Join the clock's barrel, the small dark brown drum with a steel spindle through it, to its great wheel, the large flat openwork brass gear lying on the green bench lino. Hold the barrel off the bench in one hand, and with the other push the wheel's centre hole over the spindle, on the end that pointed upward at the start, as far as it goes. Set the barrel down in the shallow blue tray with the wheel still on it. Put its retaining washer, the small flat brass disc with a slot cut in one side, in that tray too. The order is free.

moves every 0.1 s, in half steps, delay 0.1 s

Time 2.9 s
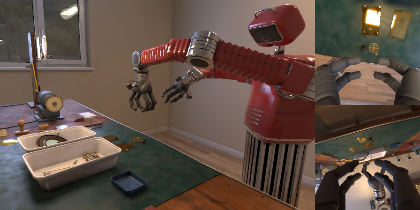C511 R513545524433544441558482421034t518473646i518523646m482523646r482477646e599514627 L482557497501600500423500564031t518525631i518478631m482478631r482522631e536489436

R492526503486482532500t500501500i500498500m500498500r500502500 L492554559498474501500t500496499i500502499m500502499r500498499
R494526502486484532500t500509498i500489497m500489497r500510497 L494560551498474501500t500495498i500506497m500506497r500494497
R493526500484484530500t500502500i500502500m500502500r500498500 L496560537501478502500t500501500i500501500m500501500r500499500
R493526500486484529500t500500501i500505501m500505501 L499556523501484502500t500501501i500498501m500498501r500502501
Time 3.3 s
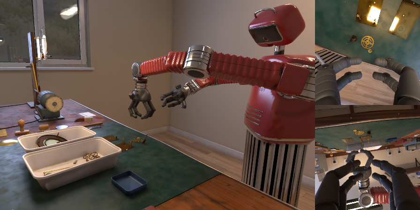C511 R511550525433521429571489430020t518480645i518515645m482515645r482484645e604527628 L480570508500600500413500549023t518520630i518482629m482482629r482518629e536499449

R492524498488486528500 L499544513501490502500t500501501
R493526500489486527500 L502532506
R494522499490488521500 L501518502
R496516498494492516500e507552485
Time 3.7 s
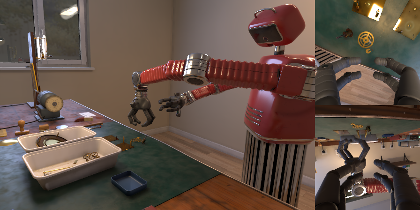C511 R510556524439504421579498439030t518477647i518523646m482523646r482477646e606541625 L480578510500600500411500545027t518521631i518479630m482479630r482521630e536504451

R497506499497498509500e506532491 Le501496504
hold
hold
hold
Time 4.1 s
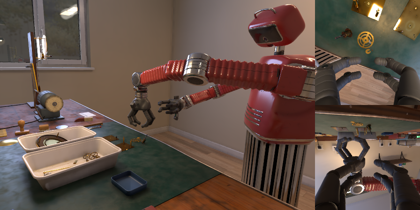C511 R509557524440500420580501440031t518477647i518523646m482523646r482477646e607545624 L480578510500600500411500545027t518521631i518479630m482479630r482521630e536504452

hold
R503496501
hold
hold
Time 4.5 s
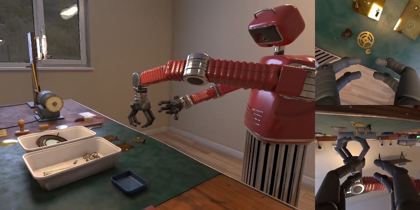C511 R509557524440500420580500440031t518477647i518523646m482523646r482477646e607545624 L480578510500600500411500545027t518521631i518479630m482479630r482521630e536504452

hold
hold
hold
hold
